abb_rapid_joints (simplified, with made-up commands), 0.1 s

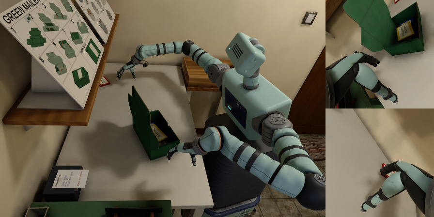R joints 23 95 -10 83 107 -52 13, 565 -563 61, 7 -2 -100, 100 -1 7, 81, tips 13 -11 103, 18 89 104, 4 90 105. L joints 98 91 -69 131 102 -63 50, 487 183 132, 0 0 -100, -80 60 0, 81, tips 12 10 103, 17 -89 104, 3 -90 105. Torso joints 119. Base. Camera 776 649 824, -29 -72 -64, -95 31 8
T_ROB_R: MoveAbsJ [23.3,94.7,-9.9,82.7,107.5,-51.8,12.7], v10, fine, tool0;
T_ROB_R: g_MoveTo 80.6;
T_ROB_R: Set_thumb [13.0,-10.8,103.2];
T_ROB_R: Set_index [18.0,89.1,104.0];
T_ROB_R: Set_middle [3.5,89.6,105.3];
T_ROB_L: MoveAbsJ [97.8,90.7,-68.7,131.1,101.6,-63.5,50.5], v10, fine, tool0;
T_ROB_L: g_MoveTo 80.6;
T_ROB_L: Set_thumb [12.3,10.0,103.3];
T_ROB_L: Set_index [17.3,-88.8,104.1];
T_ROB_L: Set_middle [3.3,-89.9,105.4];
Set_torso [119.4];
Set_base [0.0,0.0,0.0];

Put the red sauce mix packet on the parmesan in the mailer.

T_ROB_R: MoveAbsJ [33.6,87.7,-11.1,72.3,115.7,-64.3,-2.2], v500, fine, tool0;
T_ROB_R: Set_thumb [12.6,-10.3,102.7];
T_ROB_R: Set_index [18.0,89.7,104.2];
T_ROB_R: Set_middle [3.5,89.7,104.8];
T_ROB_L: Set_thumb [12.4,9.3,103.3];
T_ROB_L: Set_index [17.4,-89.4,104.2];
